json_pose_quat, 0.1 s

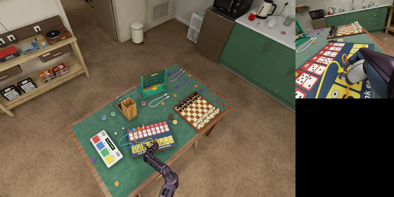R 484 -610 66, 69 -31 -66, -42 -91 -1, 1, tips 13 29 104, 14 47 106, 5 38 53, -9 36 47, -18 35 43. Base. Camera 119 -195 1472, 42 -41 -81, -69 -72 0
{"arm": {"position": [0.484, -0.610, 0.066], "rotation": [0.085, 0.888, -0.199, 0.405], "gripper": 0.001, "thumb": [0.013, 0.029, 0.104], "index": [0.014, 0.047, 0.106], "middle": [0.005, 0.038, 0.053], "ring": [-0.009, 0.036, 0.047], "little": [-0.018, 0.035, 0.043]}, "base": [0.000, 0.000, 0.000]}

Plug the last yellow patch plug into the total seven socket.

{"arm": {"position": [0.484, -0.608, 0.058], "rotation": [0.089, 0.889, -0.198, 0.403], "gripper": 0.000, "thumb": [0.017, 0.054, 0.092], "index": [0.018, 0.022, 0.093], "little": [-0.018, 0.034, 0.044]}}
